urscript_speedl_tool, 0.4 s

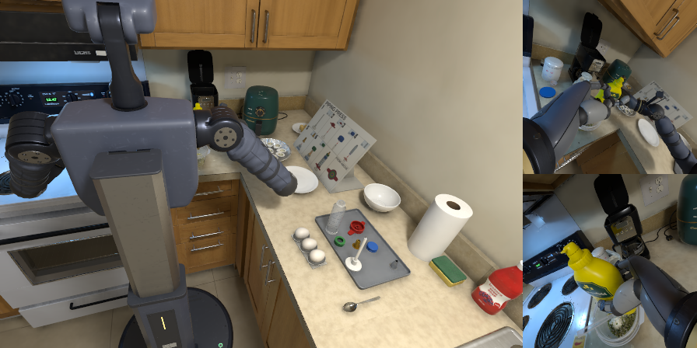R -225 619 1121, -90 43 1, 1 0 100, 45, tips 15 14 124, 20 73 125, 3 74 125, -13 73 121, -28 70 109. L -323 518 981, 94 34 2, 2 1 -100, 0, tips 33 -78 95, 29 -110 122, 5 -40 64, -10 -37 59, -22 -38 55. Base. Camera 1719, 5 61 79, 100 -9 0

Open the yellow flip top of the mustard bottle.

speedl(in_tool([0.041, -0.077, 0.026, 0.04, 0.01, -0.02]), a=5) # right
rq_move(176) # right
set_thumb([0.000, 0.000, 0.000]) # right
set_index([0.000, 0.000, 0.000]) # right
set_middle([0.000, 0.000, 0.000]) # right
set_ring([0.000, 0.000, 0.000]) # right
set_little([0.000, 0.000, 0.000]) # right
speedl(in_tool([0.041, -0.008, 0.078, -0.02, 0.18, -0.03]), a=5) # left
rq_move(255) # left
set_thumb([0.000, 0.000, 0.000]) # left
set_index([0.000, 0.000, 0.000]) # left
set_middle([0.000, 0.000, 0.000]) # left
set_ring([0.000, 0.000, 0.000]) # left
set_little([0.000, 0.000, 0.000]) # left
set_base([0.000, 0.000, 0.000])
